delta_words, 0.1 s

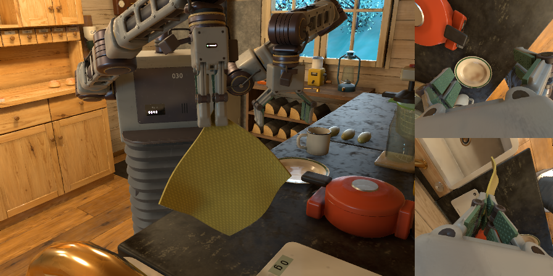R 4 177 605, 3 98 -21, -13 21 97, 3. L 187 277 879, 0 100 0, -99 0 -12, 112. Camera 1383, -1 34 94, 100 3 0

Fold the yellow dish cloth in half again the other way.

R right 0 close 3 L right 0 tipaway 0
